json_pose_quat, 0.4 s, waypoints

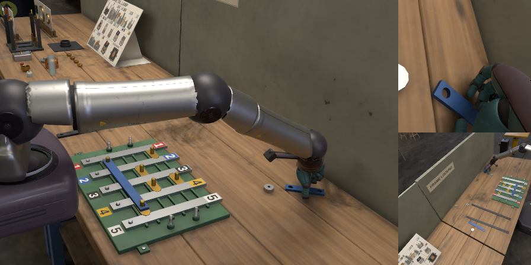R 794 -37 -3, 13 -11 -98, 66 75 0, 20, tips 17 22 107, 17 71 107, 6 43 74, -10 40 66, -21 39 60. Base. Camera -36 -765 702, 48 75 -45, 86 -52 5
{"arm": {"position": [0.794, -0.037, -0.003], "rotation": [0.082, 0.351, 0.932, -0.028], "gripper": 0.020, "thumb": [0.017, 0.022, 0.107], "index": [0.017, 0.071, 0.107], "middle": [0.006, 0.043, 0.074], "ring": [-0.010, 0.040, 0.066], "little": [-0.021, 0.039, 0.060]}, "base": [0.000, 0.000, 0.000]}

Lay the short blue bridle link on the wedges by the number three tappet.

{"arm": {"position": [0.794, -0.038, -0.006], "rotation": [0.083, 0.351, 0.932, -0.029], "gripper": 0.014, "thumb": [0.017, 0.027, 0.107], "index": [0.017, 0.067, 0.108], "middle": [0.006, 0.044, 0.074], "little": [-0.021, 0.039, 0.059]}}
